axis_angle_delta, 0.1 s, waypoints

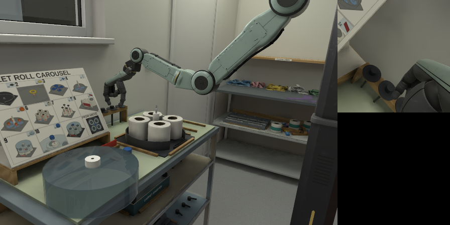R 789 109 1028, -1 0 -100, 95 30 -1, 28, tips 20 23 149, 20 87 150, 8 52 89, -13 48 79. Base. Camera -119 988 1342, 53 -80 -27, -82 -56 5

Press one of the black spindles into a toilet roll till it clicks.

position: 3.5 1.8 -0.2; rotation: -0.04 -0.76 -0.64 1.2; gripper: 1.7; thumb: 0.0 0.9 0.0; index: 0.0 -0.5 0.0; middle: 0.0 0.0 0.0; ring: 0.0 0.0 0.0
base: 0.0 0.0 0.0
